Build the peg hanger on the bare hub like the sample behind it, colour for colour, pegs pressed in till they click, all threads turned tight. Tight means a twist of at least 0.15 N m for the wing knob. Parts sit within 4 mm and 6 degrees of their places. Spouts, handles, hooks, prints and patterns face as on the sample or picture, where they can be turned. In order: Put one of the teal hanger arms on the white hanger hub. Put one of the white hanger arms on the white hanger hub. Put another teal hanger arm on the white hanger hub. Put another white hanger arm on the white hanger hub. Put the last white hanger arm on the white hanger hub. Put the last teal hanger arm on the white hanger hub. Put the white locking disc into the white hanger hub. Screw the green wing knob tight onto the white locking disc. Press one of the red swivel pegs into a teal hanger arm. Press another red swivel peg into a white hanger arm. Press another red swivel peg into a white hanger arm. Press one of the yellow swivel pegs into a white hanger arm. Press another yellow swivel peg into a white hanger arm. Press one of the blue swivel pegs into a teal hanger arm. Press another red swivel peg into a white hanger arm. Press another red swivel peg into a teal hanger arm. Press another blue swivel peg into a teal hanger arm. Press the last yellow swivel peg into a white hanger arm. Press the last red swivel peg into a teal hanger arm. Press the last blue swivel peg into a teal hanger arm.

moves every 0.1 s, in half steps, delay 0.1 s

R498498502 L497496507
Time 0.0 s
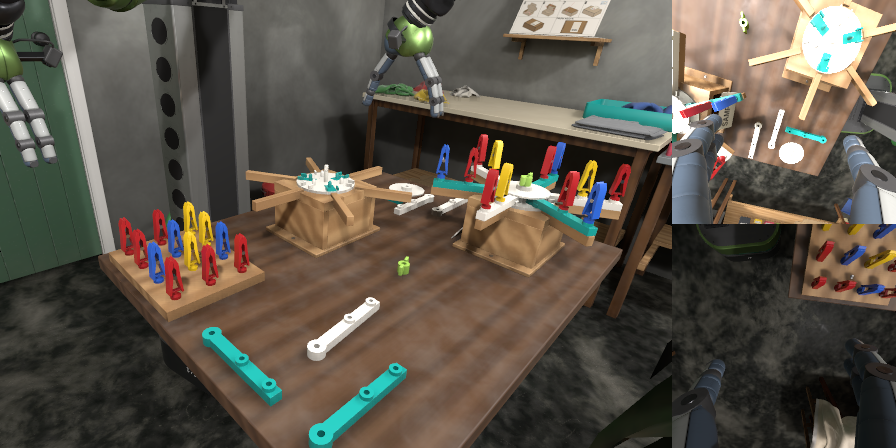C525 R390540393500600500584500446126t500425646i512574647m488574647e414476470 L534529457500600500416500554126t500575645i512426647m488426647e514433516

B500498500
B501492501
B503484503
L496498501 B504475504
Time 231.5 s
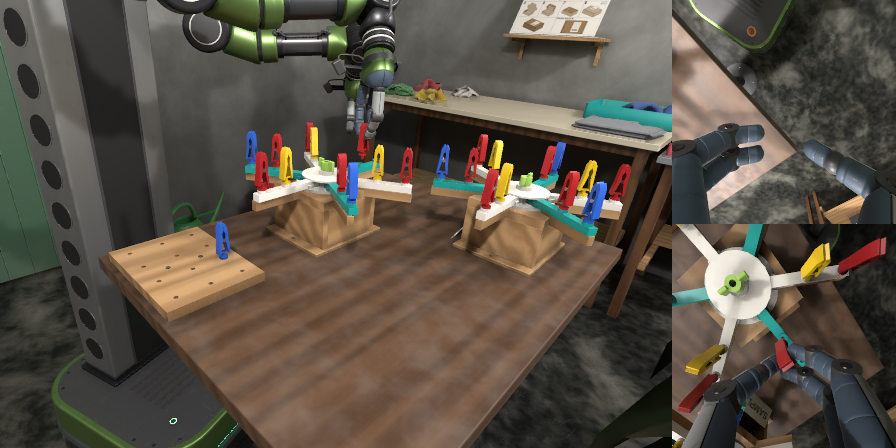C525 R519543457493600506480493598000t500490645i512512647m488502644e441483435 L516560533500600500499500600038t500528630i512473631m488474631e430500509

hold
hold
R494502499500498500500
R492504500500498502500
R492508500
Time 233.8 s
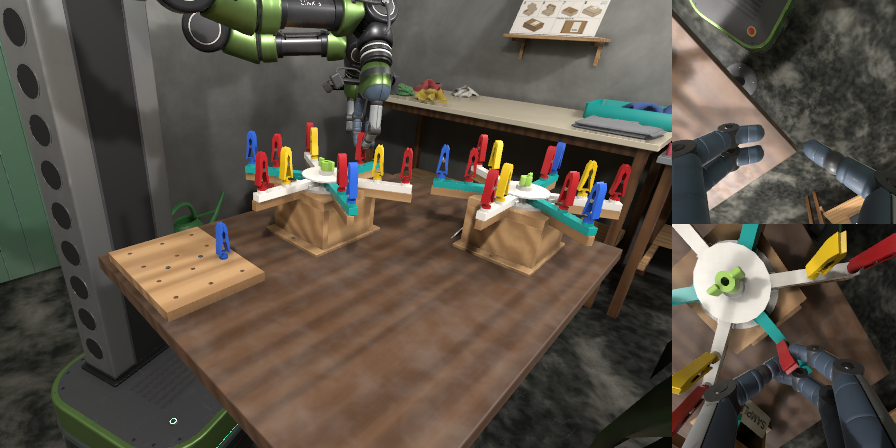C525 R518548457493599507479492597000t500494642i512514646m488495640e441482435 L515560533500600500499500600038t500528630i512473631m488474631e430500509

R493512497t500517491i500481493m500491495
R493504497t500499500i500499500m500499500
Rt500498501i500501500m500501500
Rt500497500i500501500m500502500
R494500499t500498500i500502500m500503500
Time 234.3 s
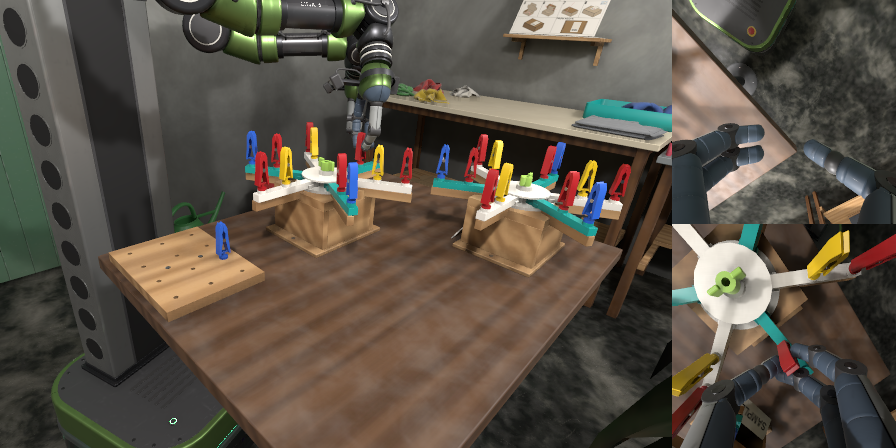C525 R518549457492599507479492597000t500491643i512516647m488497641e440483434 L516560533500600500499500600038t500528630i512473631m488474631e430500509

R494494499t500492501i500506500m500514503
R494478499t500490502i500508499m500519504
R493458497t500491502i500508499m500521505
R480438484500498498500t500494502i500502500m500519504
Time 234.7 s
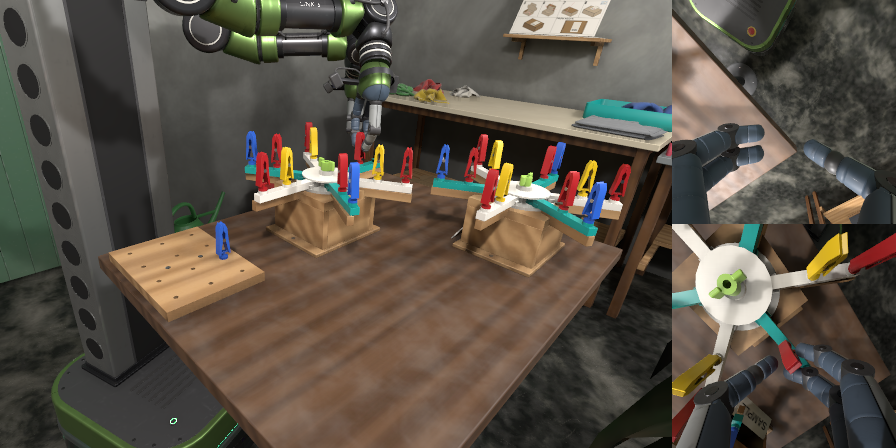C525 R518548457492599506479492597016t500483644i512522646m488510644e440483434 L516560533500600500499500600038t500528630i512473631m488474631e430500509

R462430465i500498500m500511502
R433442439497498497500t500498501m500503501
R412458417
R395474404497498497500t500499500m500498500
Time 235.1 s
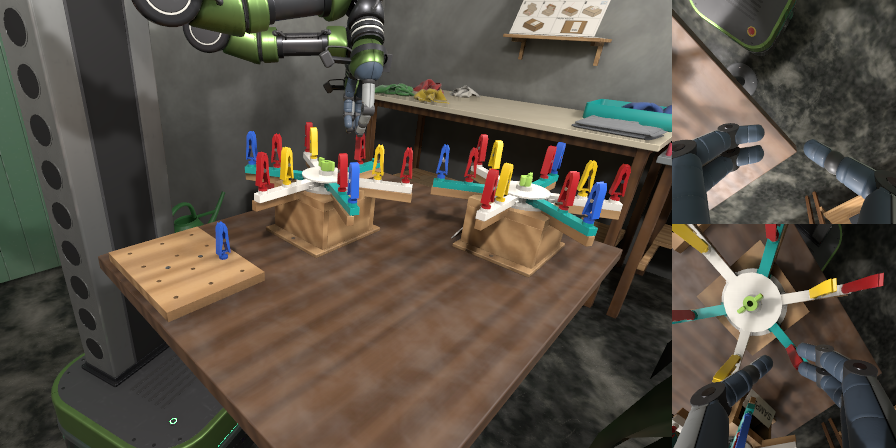C525 R512538451494600506478493597027t500479645i512522646m488523646e434488431 L516560533500600500499500600038t500528630i512473631m488474631e430500509

R389482397497498497500
R387486398495498497500
R387486396495498497500
R387488396495498497500
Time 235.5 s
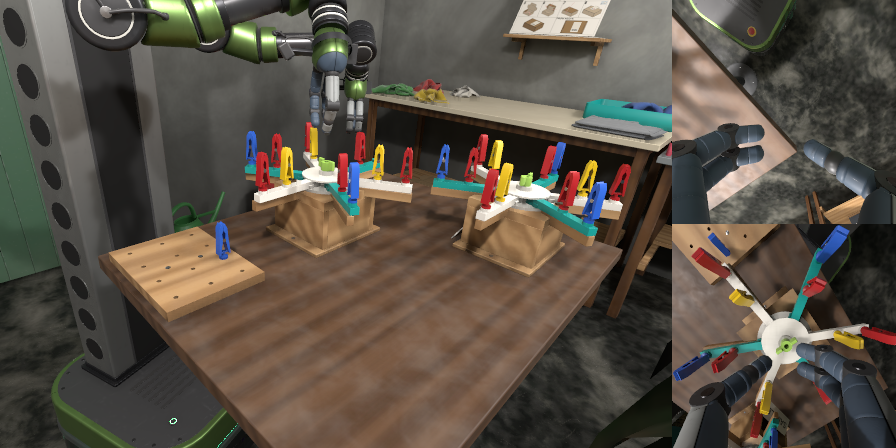C525 R496535436496600504477495597026t500478645i512522646m488521646e417496422 L516560532500600500499500600038t500528630i512473631m488474631e430500509

R387494396497498497500
R387504398497498497500
R389516397497498497500
R392534403495498497500
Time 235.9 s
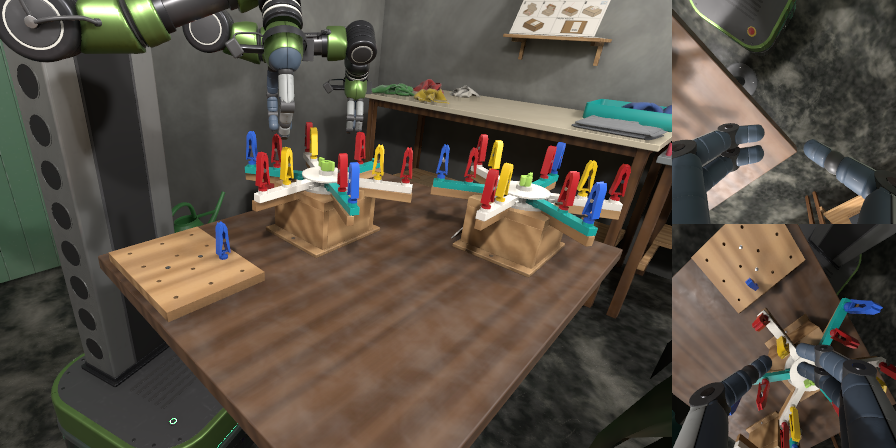C525 R479535420498600503476497597026t500478645i512522646m488521646e398501414 L516560533500600500499500600038t500528630i512473631m488474631e430500509

R400556409495498497500
R416582424
R432606441
R454624461
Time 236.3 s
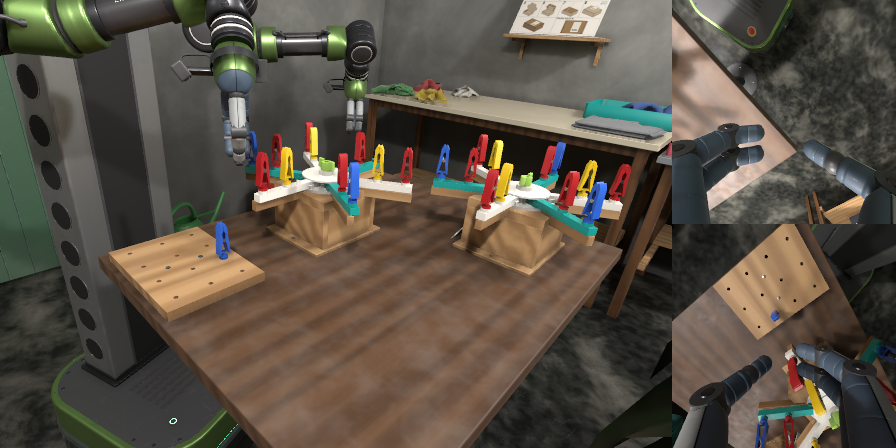C525 R464544406499600501475499597026t500478645i512522646m488521646e378500409 L516560532500600500499500600038t500528630i512473631m488474631e430500509

R472632477
R485622489
R493604497
R496582499500500498500
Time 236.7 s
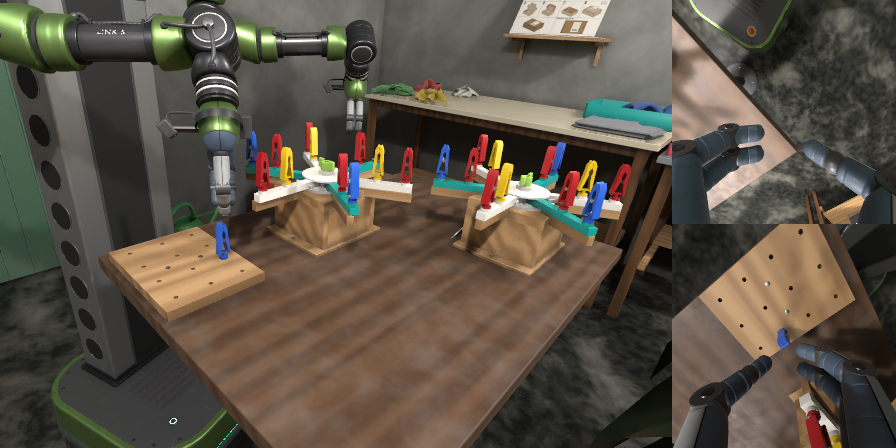C525 R460563402499600501475499597026t500478645i512522646m488521646e370499409 L516560532500600500499500600038t500528630i512473631m488474631e430500509

R498564500
R498542500
hold
hold
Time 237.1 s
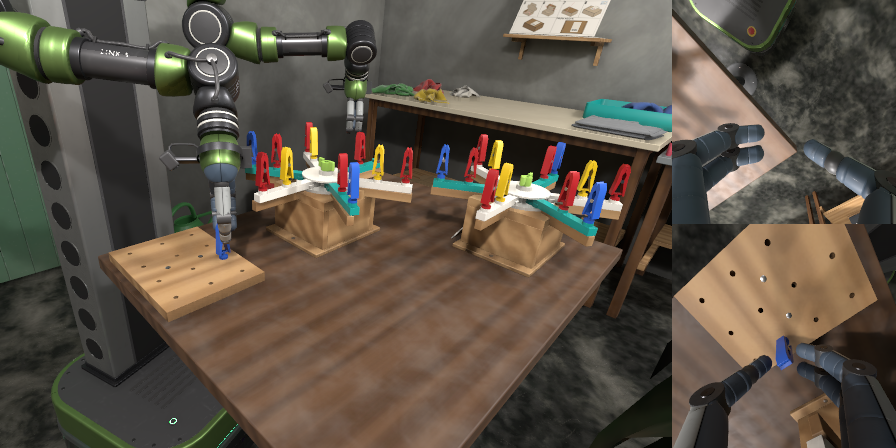C525 R460573402500600501475499597026t500478645i512522646m488521646e371499409 L516560532500600500499500600038t500528630i512473631m488474631e430500509

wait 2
R498500500t500504500i500496500m500496500
Rt500505500m500495500
Ri500496500
R498500500t500505500i500496500m500495500
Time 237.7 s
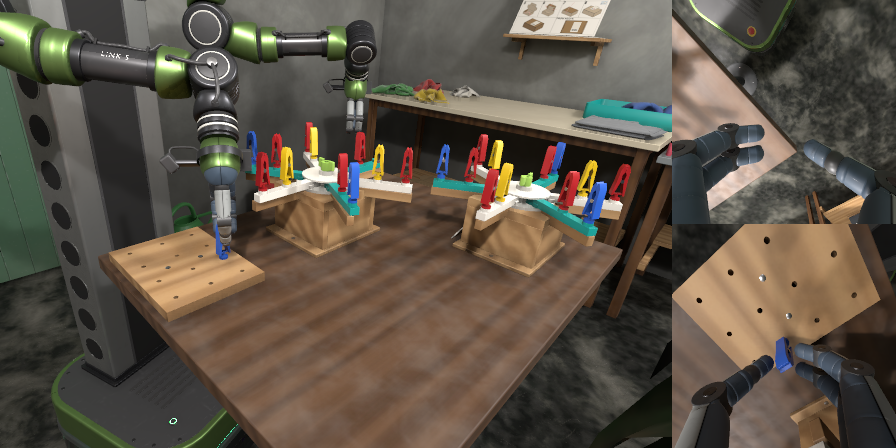C525 R460574402500600501475499597021t500481645i512519646m488518646e371499409 L516560532500600500499500600038t500528630i512473631m488474631e430500509

Rt500505500i500496500m500495500
Rt500505500i500496500m500495500
Rt500505500i500496500m500495500
R498498500t500505500i500496500m500495500
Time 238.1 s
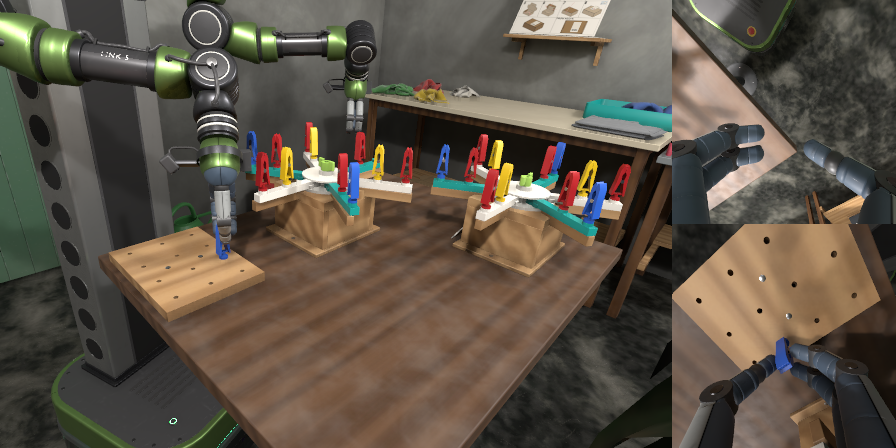C525 R460574402500600501475499597010t500487645i512515646m488513647e371499409 L516560532500600500499500600038t500528630i512473631m488474631e430500509

R498484500t500499500i500501500m500495500
R498466500t500499500m500495500
R498434500t500502500i500498500m500499500
R498406500t500507498i500495499m500498499
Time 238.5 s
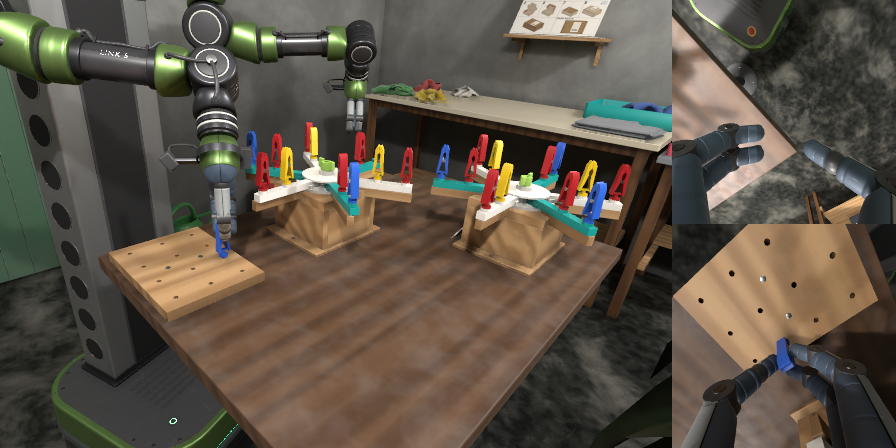C525 R460572402500600501475499597007t500488646i512515647m488507647e371499409 L516560532500600500499500600038t500528630i512473631m488474631e430500509

R498378500t500510496i500492497m500496497
R500362502t500511495i500490496m500494497
R506354507t500509496i500489496
R514354515i500488496
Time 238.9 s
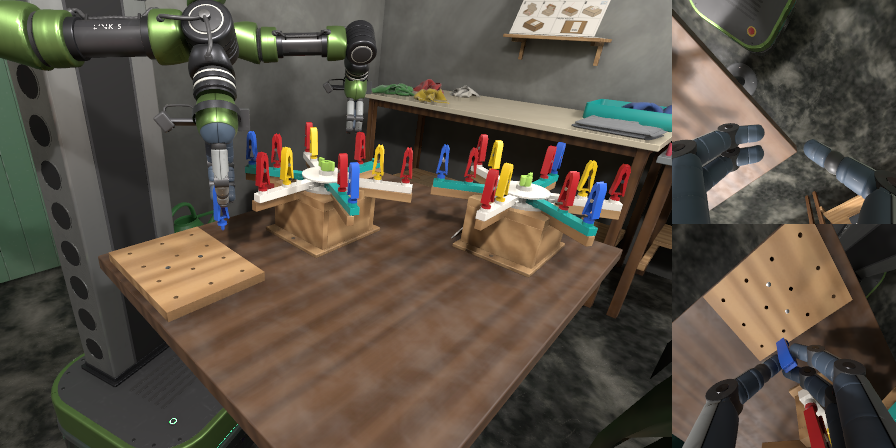C525 R460556402500600501475499597000t500492645i512515647m488504645e369499409 L516560532500600500499500600038t500528630i512473631m488474631e430500509

R532362532500500502500m500498499
R550376550i500487495
R571396570502500502500
R584416584
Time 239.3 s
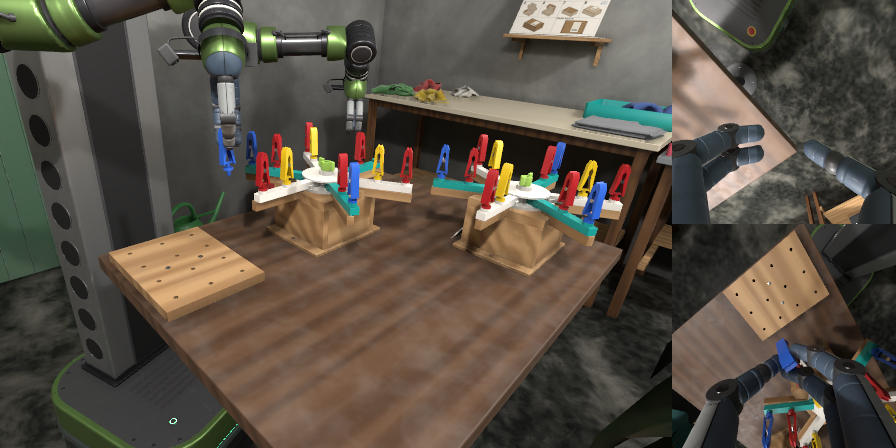C525 R464534406500600501475499597000t500492645i512514647m488503644e377500409 L515560532500600500499500600038t500528630i512473631m488474631e430500509

R594438594503502495500
R600456599502502489500
R603470602503502485500
R603480606503500487500
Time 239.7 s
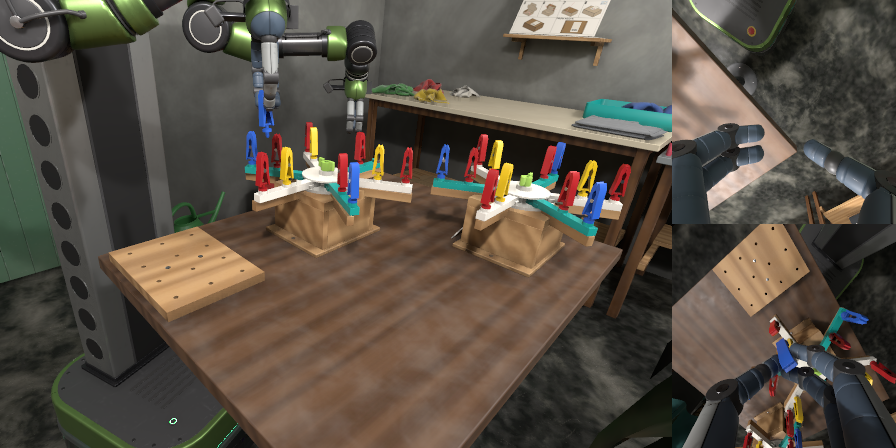C525 R478523419502600501475499597000t500492645i512514647m488503644e396501413 L516560532500600500499500600038t500528630i512473631m488474631e430500509

R603488606504500491500
R605494606505500495500
R607498605506502501500
R609502603508502507500
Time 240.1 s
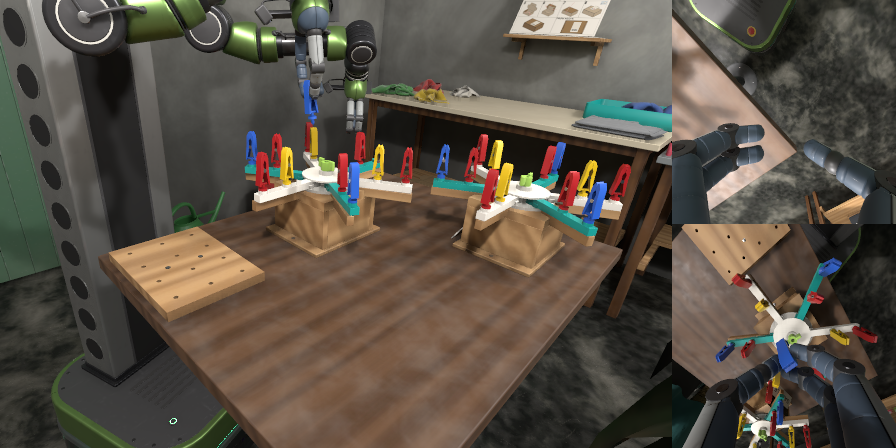C525 R495521435507600503475499597000t500492645i512514647m488503644e412498421 L516560532500600500499500600038t500528630i512473631m488474631e430500509

R609508603507502515500
R606520601505500521500
R602538598504500520500
R592558590503500514500m500499500
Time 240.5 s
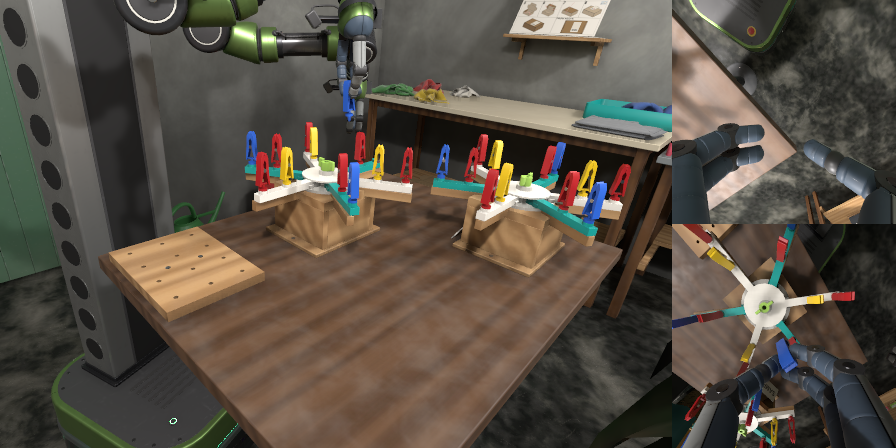C525 R512523452500600506477494597000t500492645i512514647m488503644e432489431 L516560533500600500499500600038t500528630i512473631m488474631e430500509

R574580574
R555596555503502503500
R532592534
R514576517
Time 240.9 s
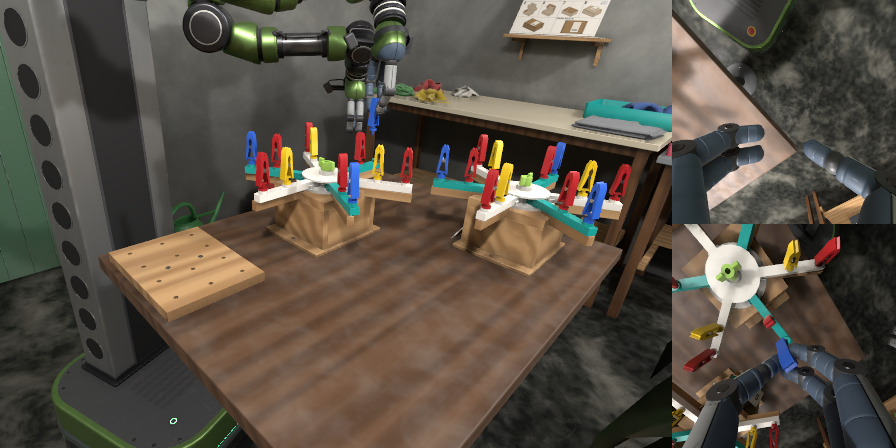C525 R525533465493600506477492597000t500492645i512514647m488503645e447476440 L516560533500600500499500600038t500528630i512473631m488474631e430500509

R503548505
hold
hold
Ri500486494
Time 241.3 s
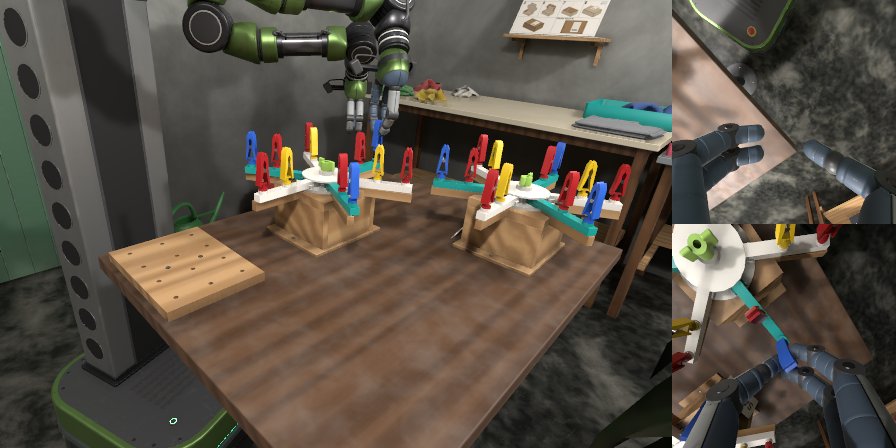C525 R527543467493599507478491597000t500492645i512514647m488503645e451472442 L516560533500600500499500600038t500528630i512473631m488474631e430500509

hold
hold
hold
hold
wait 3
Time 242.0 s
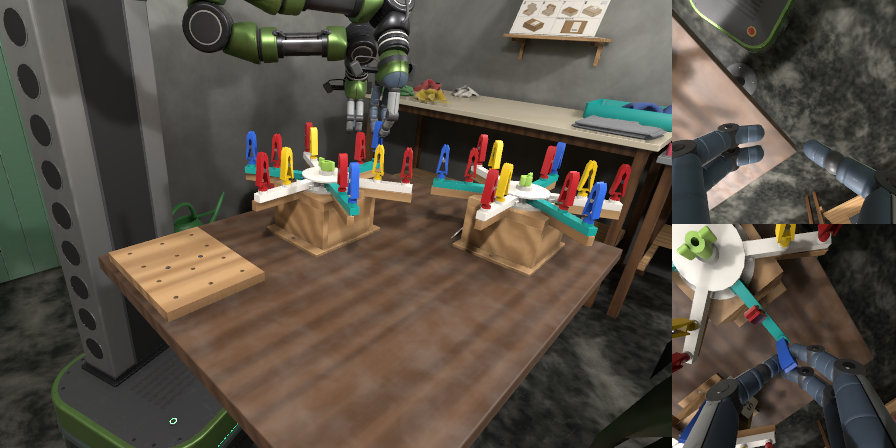C525 R527543467493600507478491597000t500492645i512514647m488503645e451472442 L516560533500600500499500600038t500528630i512473631m488474631e430500509

R497500497502498498500
R495504495503498495500
R495508495
R495512497
R498512498502500498500
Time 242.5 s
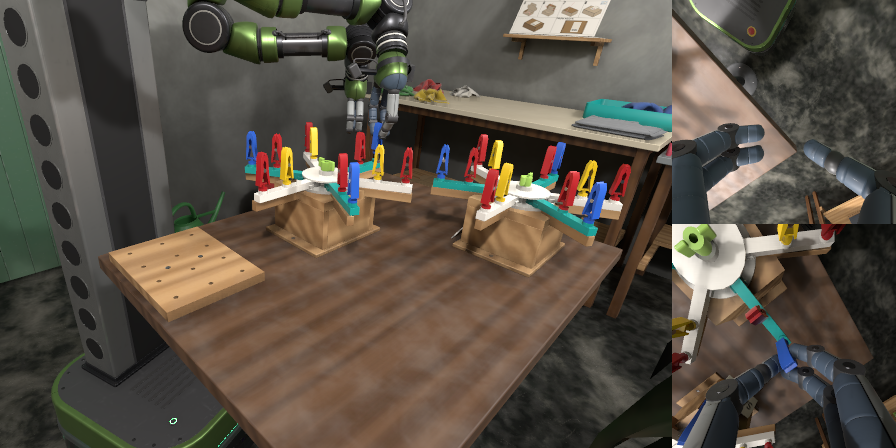C525 R527544466495600508477491597000t500492645i512514647m488503645e449474441 L516560533500600500499500600038t500528630i512473631m488474631e430500509

R498512498
hold
hold
R496504499
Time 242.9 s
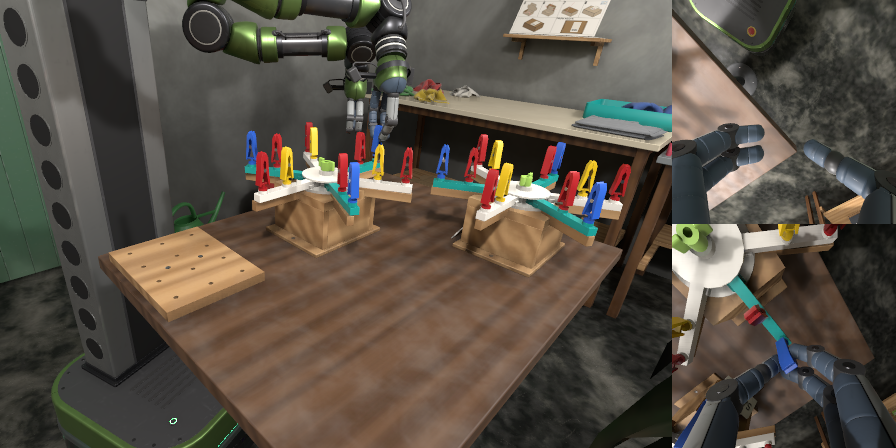C525 R527546466496600509477490597000t500492645i512514647m488503645e449474441 L516560533500600500499500600038t500528630i512473631m488474631e430500509

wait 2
R496506499t500517492i500479490m500492496
Rt500529482i500469483m500482490
R496512499t500534475i500464478m500478486
R495516497t500532476m500478485
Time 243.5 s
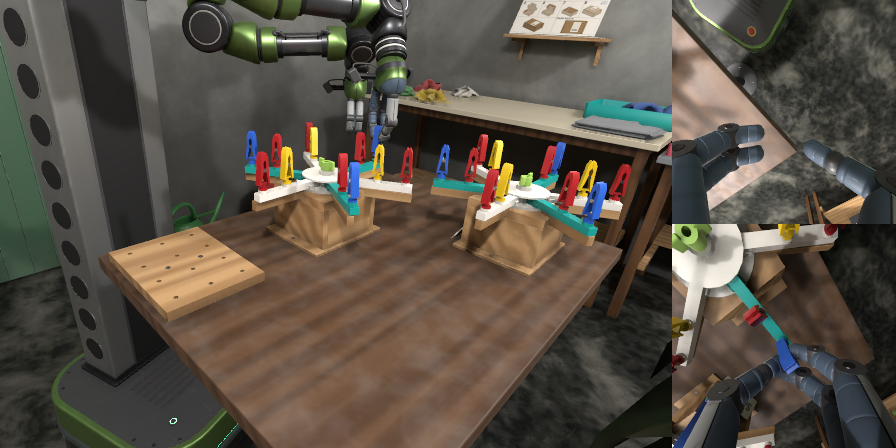C525 R527546466496599509477490597000t500494644i512514646m488499643e449474441 L516560533500600500499500600038t500528630i512473631m488474631e430500509

R493522497t500531477i500462477
R493526495t500530479m500481487
R493526495
R493528495
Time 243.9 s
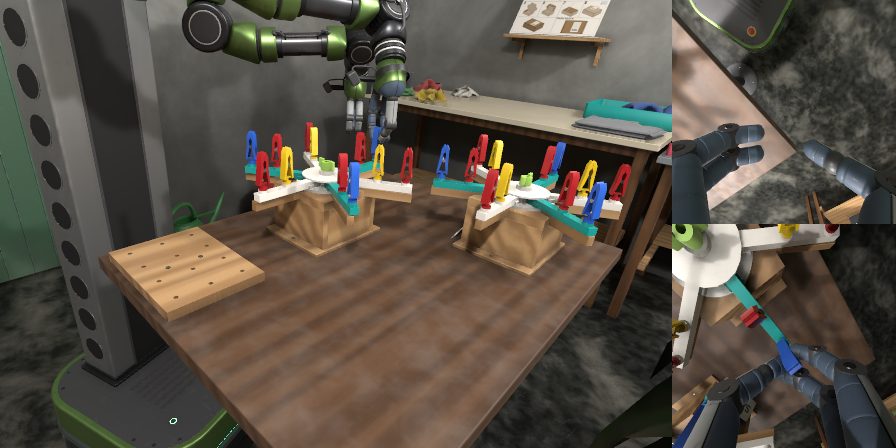C525 R527547467496599509477490597000t500496642i512515646m488497641e449474441 L515560533500600500499500600038t500528630i512473631m488474631e430500509

Rt500532476i500465482
hold
hold
Rt500528479i500462480m500484489
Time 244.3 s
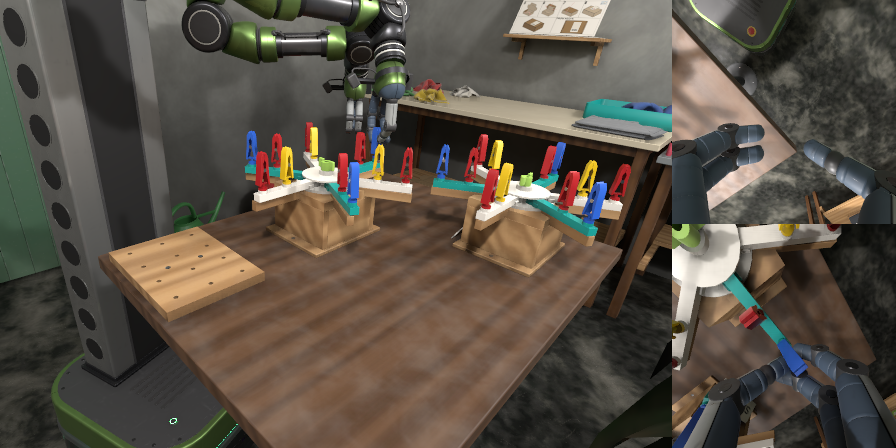C525 R527548467496599510477490597000t500499640i512518647m488495640e450473441 L515560533500600500499500600038t500528630i512473631m488474631e430500509

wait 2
R492520492
R494522489
R495524487
R497524484
hold
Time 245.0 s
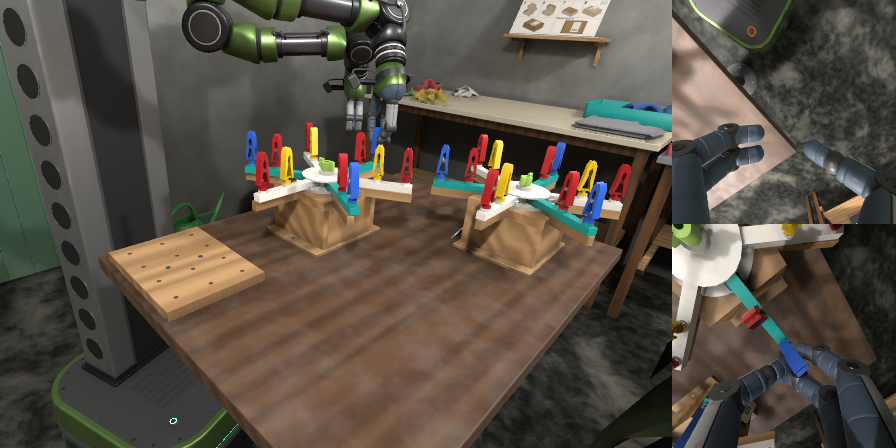C525 R527549466496599510477490597000t500501639i512519647m488494640e450473441 L515560533500600500499500600038t500528630i512473631m488474631e430500509

hold
hold
hold
R497508495
R497500495500500500500
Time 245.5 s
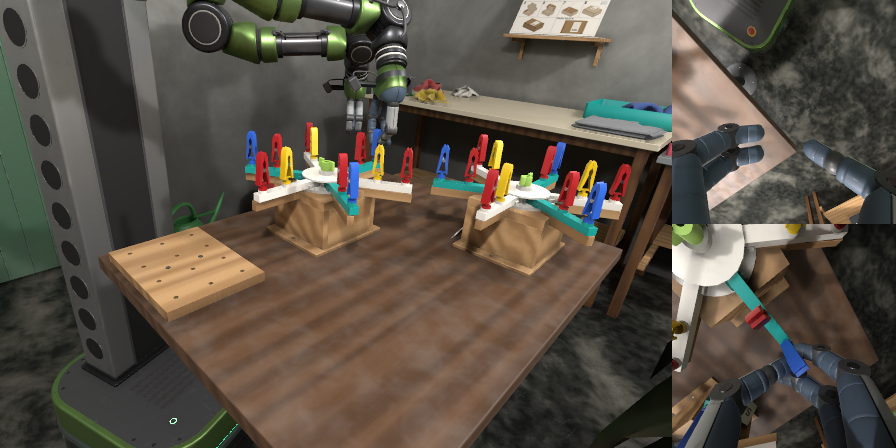C525 R528549465495599510477489597000t500501639i512520647m488494640e450473440 L515560533500600500499500600038t500528630i512473631m488474631e430500509

R499498494
R501500494
R499500494
hold
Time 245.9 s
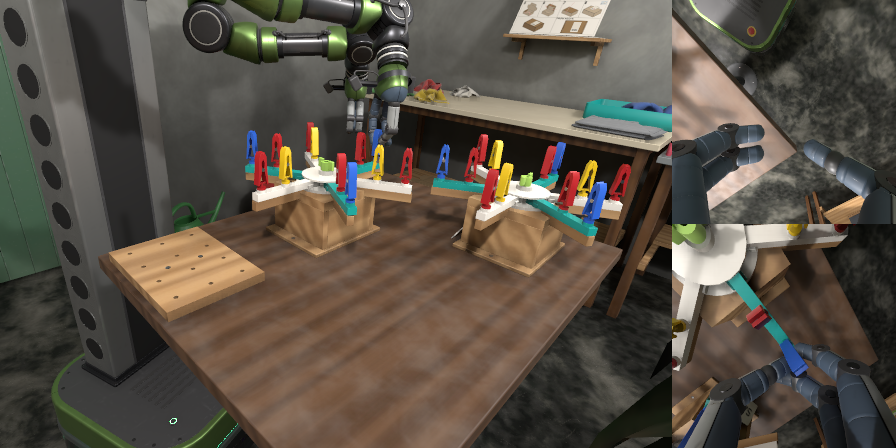C525 R528549465495599511477488597000t500501639i512519648m488494640e450474440 L516560533500600500499500600038t500528630i512473631m488474631e430500509

hold
hold
hold
R498500498t500514491i500478492m500492495
R498498498t500499500i500499500m500499500
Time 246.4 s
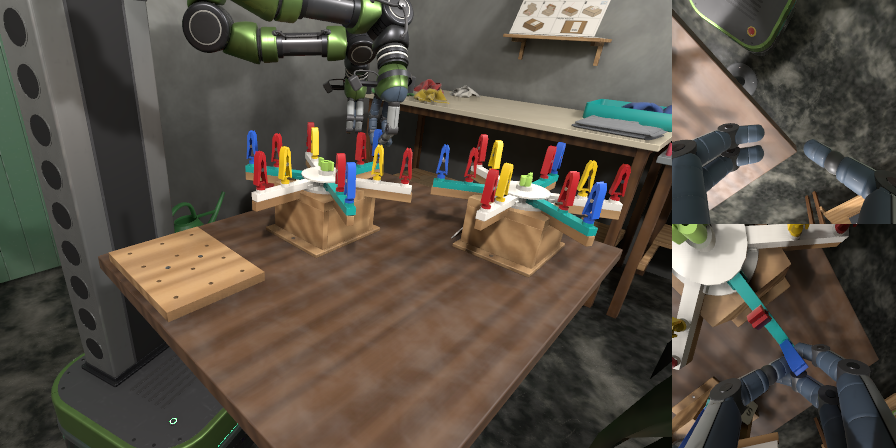C525 R528549464495599511477489597000t500501639i512519648m488494640e450474440 L516560533500600500499500600038t500528630i512473631m488474631e430500509

Rt500499500i500501500m500501500
Rt500498500i500502500m500502500
Rt500498500i500503500m500504500
R498498498t500490502i500506499m500515503
R498486498t500485504i500507498m500520505
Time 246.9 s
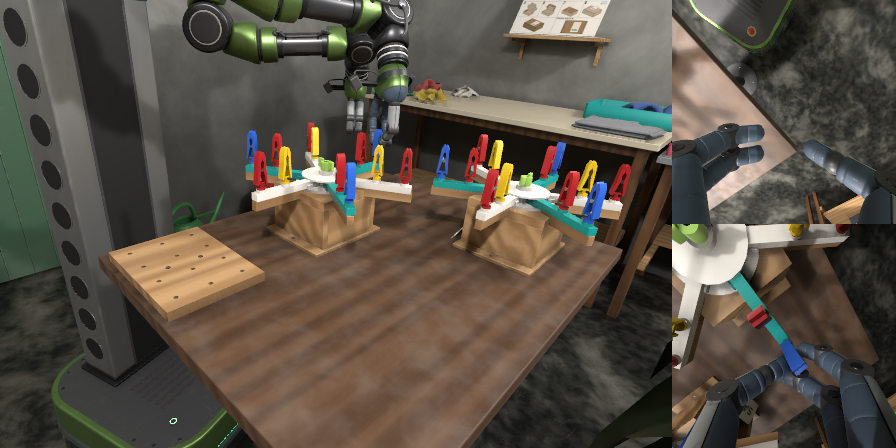C525 R528549464495599510477489597000t500498640i512523648m488496640e450474440 L516560533500600500499500600038t500528630i512473631m488474631e430500509

R496472499t500482505i500503499m500522507
R496460499t500482505i500498499m500522507
R498456498t500491502i500494500m500513503
R498454498t500496501i500494500m500506501
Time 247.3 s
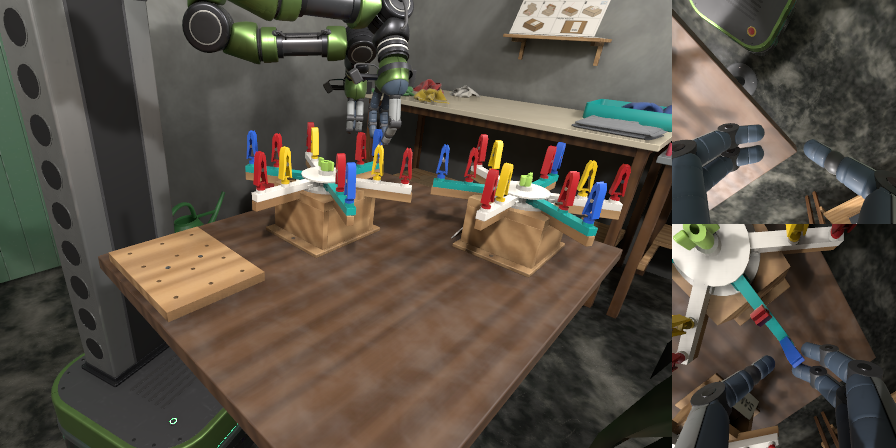C525 R528545464495599510477489597025t500480644i512526647m488517646e449475439 L516560533500600500499500600038t500528630i512473631m488474631e430500509

R498458498
R498468498t500500501
hold
hold
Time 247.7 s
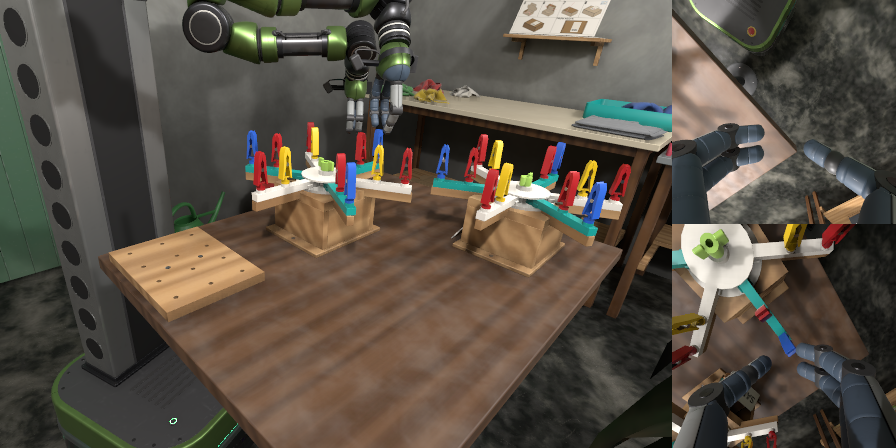C525 R528539464495599510477489597027t500478645i512521647m488521646e448476439 L516560533500600500499500600038t500528630i512473631m488474631e430500509

hold
hold
hold
R483492489500496498500t500491500i500508500m500508500
R468484476498492498500t500483500i500517500m500517500
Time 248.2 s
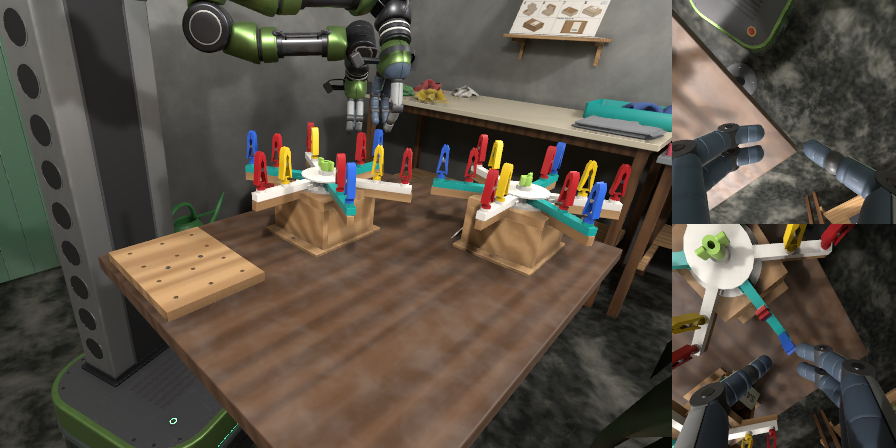C525 R528539464495599510477489597027t500478646i512521647m488522646e448476439 L516560533500600500499500600038t500528630i512473631m488474631e430500509

R444472459498488498500t500477500i500523500m500523500
R424462443496484499500
R407454432495480497500m500510500
R399450424495476497500
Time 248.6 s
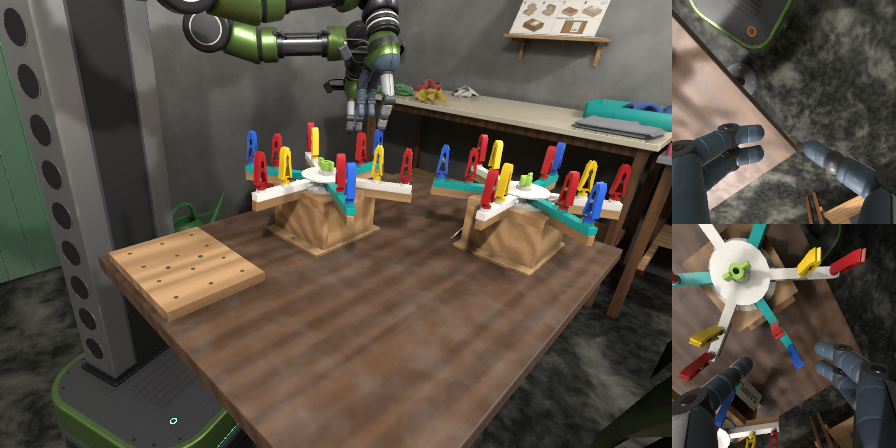C525 R520535458496600508470491595071t500455646i512543647m488543647e440483435 L516560533500600500499500600038t500528630i512473631m488474631e430500509

R395448423495476497500
R394448421493476497500
R392448421493476497500
R392448421493476497500
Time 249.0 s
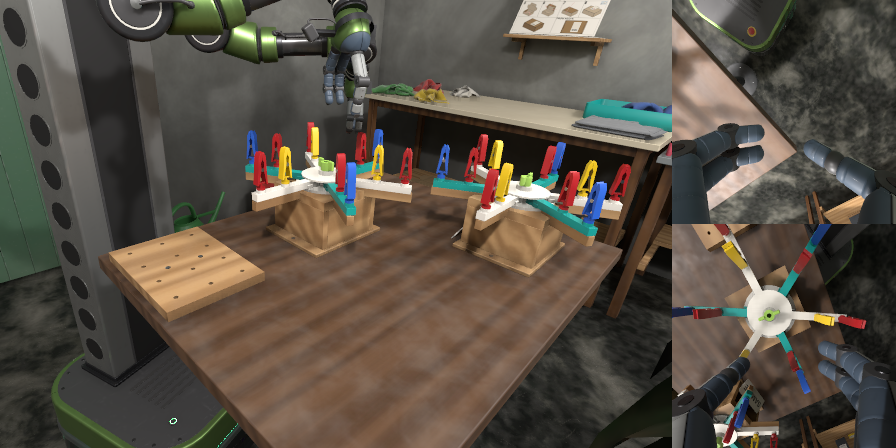C525 R505527446497600505458494591075t500454646i512545647m488545647e425493427 L516560533500600500499500600038t500528630i512473631m488474631e430500509

R392448419495476497500
R394448421495476497500
R399450424495476497500
R407454430495478497500
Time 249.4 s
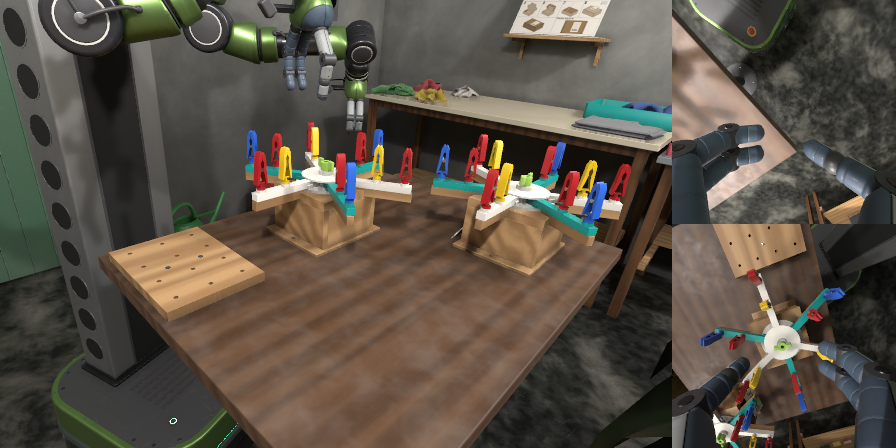C525 R489519434499600503447497585075t500454646i512545647m488545647e409499419 L516560533500600500499500600038t500528630i512473631m488474631e430500509

R424464443495482497500
R443472457496486499500
R464484475
R481490488
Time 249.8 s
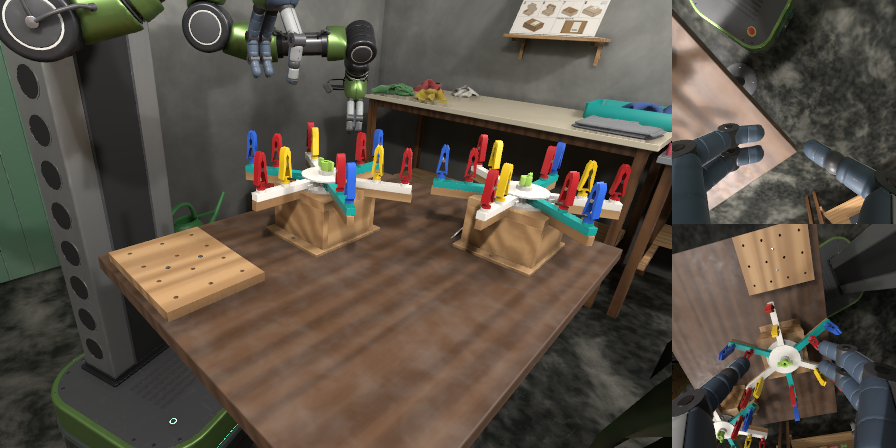C525 R477513425500600500439500579075t500454646i512545647m488545647e397501414 L516560532500600500499500600038t500528630i512473631m488474631e430500509

hold
hold
hold
hold
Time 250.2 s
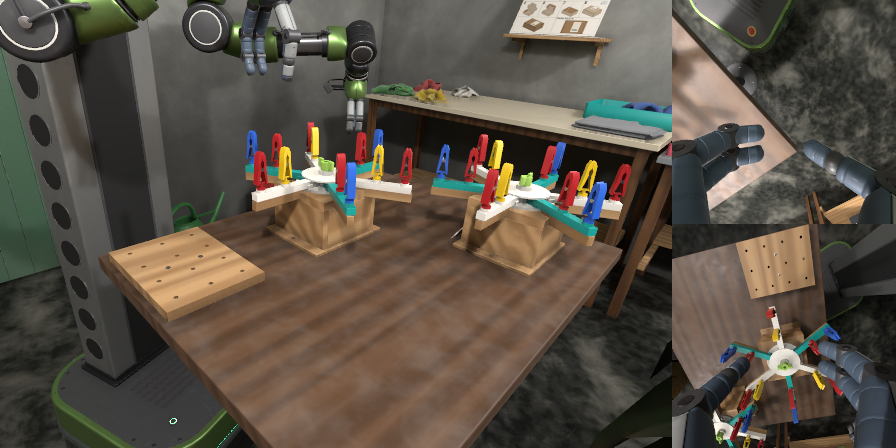C525 R476513424500600500438500578075t500454646i512545647m488545647e395501413 L516560532500600500499500600038t500528630i512473631m488474631e430500509

hold
hold
hold
hold
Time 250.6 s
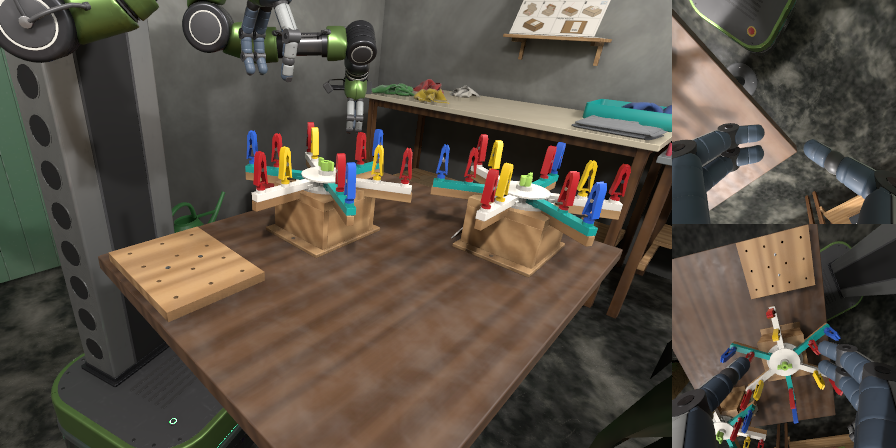C525 R476513424500600500438500578075t500454646i512545647m488545647e395501413 L516560532500600500499500600038t500528630i512473631m488474631e430500509

hold
hold
hold
hold
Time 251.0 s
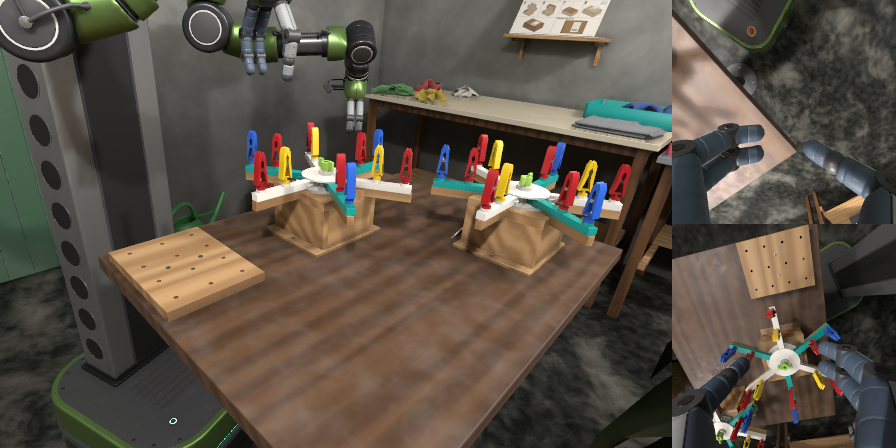C525 R476513424500600500438500578075t500454646i512545647m488545647e395501413 L516560532500600500499500600038t500528630i512473631m488474631e430500509

done
